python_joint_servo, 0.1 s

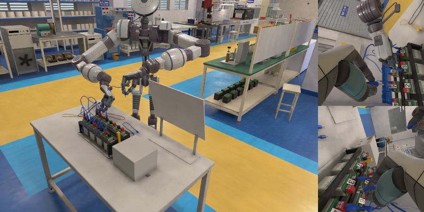R joints 50 47 -60 105 19 -44 -2, 754 -182 203, 60 -30 -74, 55 83 12, 0, tips 21 44 153, 24 71 155, 9 56 79. L joints 93 41 -99 98 98 -19 -61, 747 -19 345, 62 -24 -75, 16 97 -17, 0, tips 21 -43 153, 25 -70 155, 9 -56 78. Torso joints 569. Base. Camera 2100 315 920, -90 -7 -44, -9 100 3
right.servo_j([0.879, 0.814, -1.053, 1.826, 0.335, -0.772, -0.028])
right.gripper.move(0.000)
right.move_thumb(0.021, 0.044, 0.153)
right.move_index(0.024, 0.071, 0.155)
right.move_middle(0.009, 0.056, 0.079)
left.servo_j([1.625, 0.708, -1.733, 1.716, 1.704, -0.332, -1.064])
left.gripper.move(0.000)
left.move_thumb(0.021, -0.043, 0.153)
left.move_index(0.025, -0.070, 0.155)
left.move_middle(0.009, -0.056, 0.078)
torso.move(0.569)
base.move(0.000, 0.000, 0.000)

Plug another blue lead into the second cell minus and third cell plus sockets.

right.servo_j([0.877, 0.812, -1.053, 1.823, 0.332, -0.770, -0.027])
right.move_thumb(0.024, 0.057, 0.149)
right.move_index(0.026, 0.057, 0.150)
right.move_middle(0.009, 0.056, 0.078)
left.servo_j([1.626, 0.708, -1.733, 1.716, 1.703, -0.332, -1.063])
left.move_thumb(0.023, -0.055, 0.150)
left.move_index(0.027, -0.058, 0.151)
